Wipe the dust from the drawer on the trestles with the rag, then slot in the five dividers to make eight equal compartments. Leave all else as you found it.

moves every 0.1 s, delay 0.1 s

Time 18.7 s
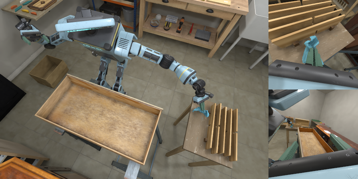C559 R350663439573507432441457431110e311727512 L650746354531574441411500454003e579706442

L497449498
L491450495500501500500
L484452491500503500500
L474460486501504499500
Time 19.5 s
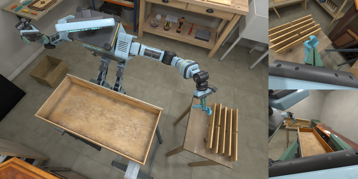C559 R350663439573507432441457431110e311727512 L629715342527574438407503464003e581698441

L453503474501508497500
L454503474501508497500
L453503473500508497500
L453503474500508497500
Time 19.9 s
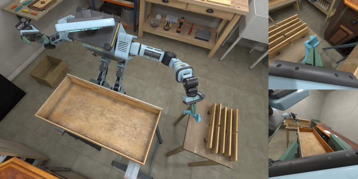C559 R350663439573507432441457431110e311727512 L608717330523573436404508475003e580697438

L453503475501508497500
L453503475501508497500
L453503475501508497500
L453503475501509497500
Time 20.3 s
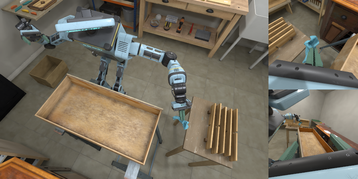C559 R350663439573507432441457431110e311727512 L588718319519573434402513486003e579692431

L453502475500509496500
L452502475500508495500
L453503476501508495500
L453503476501509496500
